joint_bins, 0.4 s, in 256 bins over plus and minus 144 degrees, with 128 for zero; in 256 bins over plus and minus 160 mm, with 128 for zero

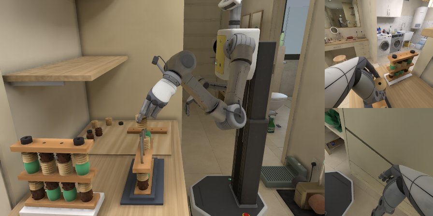R joints -34 17 -26 140 -3 -89 20, 222 -245 843, -38 0 -93, 93 2 -38, 104, tips 9 -10 133, 25 112 135, 7 113 135, -11 113 131. L joints 12 39 30 112 13 -96 74, 529 674 1145, 53 -12 -84, -16 -99 4, 19, tips 15 -26 134, 17 -75 135, 7 -48 67, -11 -46 60. Torso joints 858. Base. Camera 446 1361 1400, 2 -95 -31, -100 -2 -1

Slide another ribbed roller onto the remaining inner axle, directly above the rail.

128 128 128 128 128 128 128 255 128 128 128 128 128 128 128 128 128 128 128 128 127 128 128 128 129 129 128 9 128 128 128 128 128 128 128 128 128 128 128 128 128 128 128 128
